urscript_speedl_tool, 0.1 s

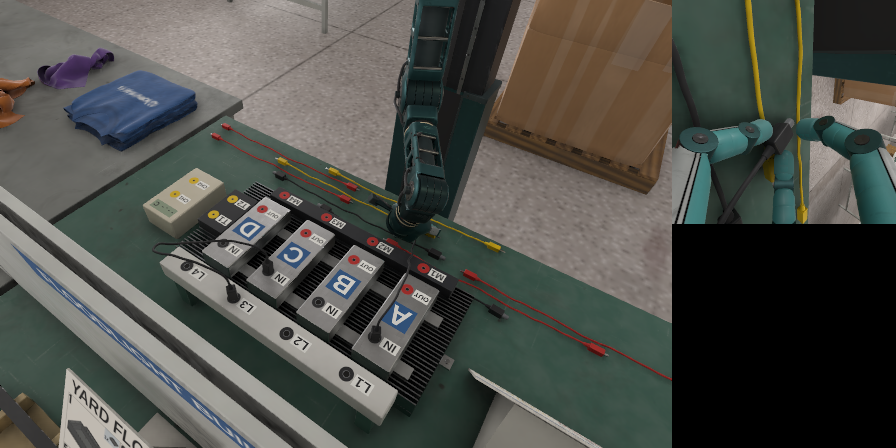R 224 744 688, 41 71 57, 78 -60 18, 25, tips 0 -21 151, 19 11 153, -18 10 152. Base. Camera 769, 2 74 67, 100 -3 0

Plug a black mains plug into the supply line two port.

speedl(in_tool([0.000, 0.000, 0.000, 0.00, 0.00, 0.00]), a=5)
rq_move(216)
set_thumb([0.000, -0.009, -0.006])
set_index([-0.027, -0.015, -0.001])
set_middle([0.021, -0.013, 0.000])
set_base([0.000, 0.000, 0.00])
